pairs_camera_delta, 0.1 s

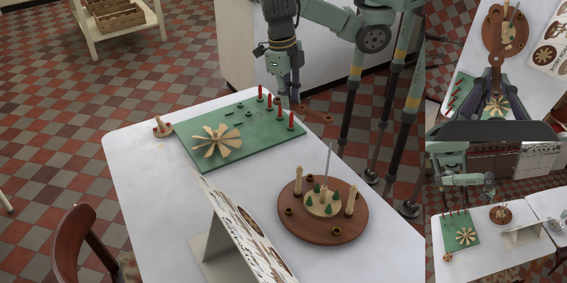R 194 -106 963, 20 80 56, -65 54 -53, 17. Base. Camera 846, -9 -76 -64

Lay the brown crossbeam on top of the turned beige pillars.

position x=+23 y=+22 z=-46 rotation rx=-0.6 ry=-2.5 rz=-1.6 grip=-9 | base forward=+0 left=+0 turn_left=+0.0
